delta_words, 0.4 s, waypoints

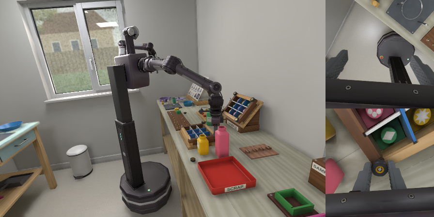R 283 481 928, 0 100 0, 30 0 96, 28. L -113 146 1876, 0 100 0, 62 0 -78, 110. Base. Camera 552, -3 30 95, 99 10 0

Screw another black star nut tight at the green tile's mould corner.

R left 1 cw 1 open 14 L right 0 tipaway 0 B500500500
